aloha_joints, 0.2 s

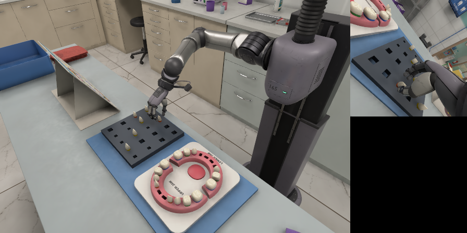R joints 148 95 28 123 -118 -58 38, 448 -303 63, 0 0 -100, 100 -1 0, 26, tips 12 20 105, 20 59 106, 5 59 106, -9 34 55. Torso joints 757. Base. Camera 837 300 645, -47 -61 -64, -76 64 -5
[2.584, 1.663, 0.492, 2.154, -2.051, -1.015, 0.657, 0.33, 0.012, 0.020, 0.105, 0.020, 0.059, 0.106, 0.005, 0.059, 0.106, -0.009, 0.034, 0.055, 0.757, 0.000, 0.000, 0.000]

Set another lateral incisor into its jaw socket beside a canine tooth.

[2.565, 1.692, 0.469, 2.148, -2.089, -0.991, 0.640, 0.33, 0.012, 0.020, 0.105, 0.020, 0.059, 0.106, 0.005, 0.060, 0.106, -0.009, 0.034, 0.056, 0.757, 0.000, 0.000, 0.000]
